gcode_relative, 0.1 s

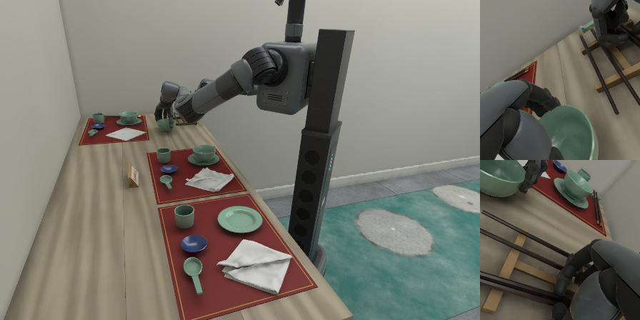R 696 -197 795, -1 0 -100, 84 55 0, 3, tips 17 30 108, 24 53 109, 6 45 63, -14 43 56. L 680 15 826, -1 0 -100, -89 45 0, 88, tips 17 11 122, 28 -93 125, 6 -94 125, -16 -87 121. Base. Camera -336 1157 1319, 41 -81 -42, -88 -47 5

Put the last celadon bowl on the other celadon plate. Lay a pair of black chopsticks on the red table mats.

T1 G91 G1 X-0.3 Y0.0 Z5.6 A0.0 B0.0 C0.0 S0.0
T2 G91 G1 X-0.2 Y0.4 Z5.7 A0.0 B0.0 C0.0 S72.9
